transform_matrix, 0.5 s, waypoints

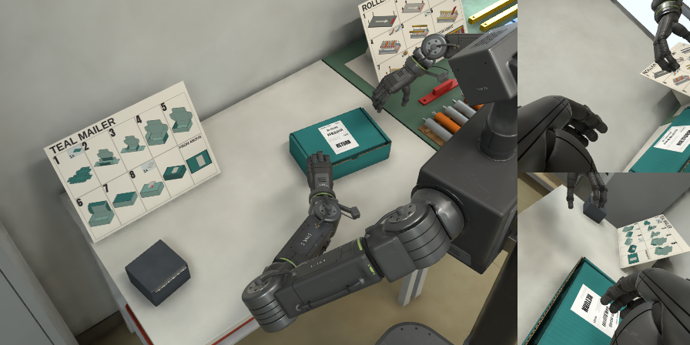R 450 -302 193, 5 9 -99, 46 88 10, 67, tips 12 0 104, 18 79 105, 3 79 105, -11 79 102, -23 80 90. L 444 4 180, 48 -51 -71, -49 51 -71, 66, tips 12 0 104, 18 -78 105, 3 -78 105, -10 -78 103, -23 -80 90. Base. Camera -181 819 1391, 47 -44 -76, -72 -69 -5
right matrix: -0.887 0.460 0.046 0.450 0.462 0.882 0.093 -0.302 0.002 0.104 -0.995 0.193; gripper: 0.067; thumb: 0.012 0.000 0.104; index: 0.018 0.079 0.105; middle: 0.003 0.079 0.105; ring: -0.011 0.079 0.102; little: -0.023 0.080 0.090
left matrix: -0.724 -0.491 0.484 0.444 -0.690 0.511 -0.514 0.004 0.005 -0.706 -0.708 0.180; gripper: 0.066; thumb: 0.012 0.000 0.104; index: 0.018 -0.078 0.105; middle: 0.003 -0.078 0.105; ring: -0.010 -0.078 0.103; little: -0.023 -0.080 0.090
base: 0.000 0.000 0.000

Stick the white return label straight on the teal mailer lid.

done
